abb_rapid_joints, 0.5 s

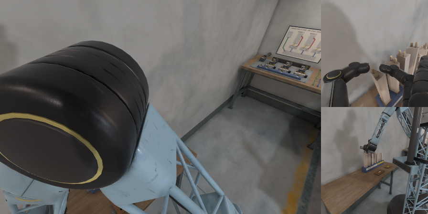R joints -70 27 9 128 -103 75 -99, 436 513 353, 97 10 -21, 4 -96 -27, 23, tips 0 -24 158, 30 122 159, 0 22 161, -30 122 159. Torso joints 466. Base. Camera 25 193 908, 76 -10 -64, -13 -99 0
MoveAbsJ [-69.7,27.3,9.1,128.2,-102.7,75.2,-99.4], vmax, fine, tool0;
g_MoveTo 22.9;
Set_thumb [0.0,-24.0,158.2];
Set_index [30.3,122.5,159.0];
Set_middle [0.0,22.2,160.6];
Set_ring [-30.3,122.1,159.3];
Set_torso [466.3];
Set_base [0.0,0.0,0.0];

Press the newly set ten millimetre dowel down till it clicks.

MoveAbsJ [-61.6,17.8,13.4,124.1,-85.1,54.6,-89.5], vmax, fine, tool0;
g_MoveTo 23.0;
Set_thumb [0.0,-23.9,158.3];
Set_index [30.3,125.3,156.3];
Set_middle [0.0,22.3,160.5];
Set_ring [-30.3,125.4,156.1];
Set_base [0.1,0.0,0.0];
